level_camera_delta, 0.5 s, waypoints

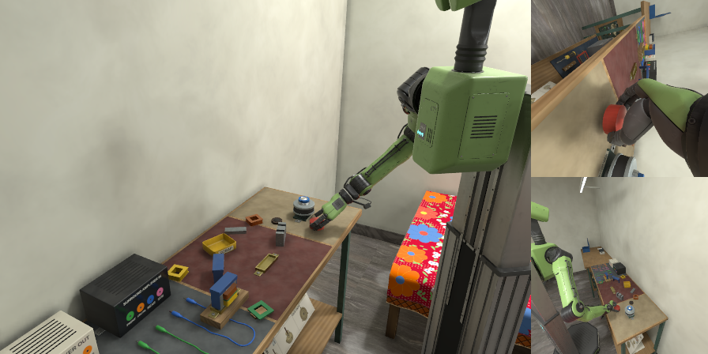R 198 779 1345, -57 72 40, -55 3 -83, 53, tips 15 14 124, 24 82 125, 6 81 125, -10 40 59. Camera 816, 0 40 92, 100 1 0

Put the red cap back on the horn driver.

R490434519488469485485t500513498i499492500m500493499r500502497
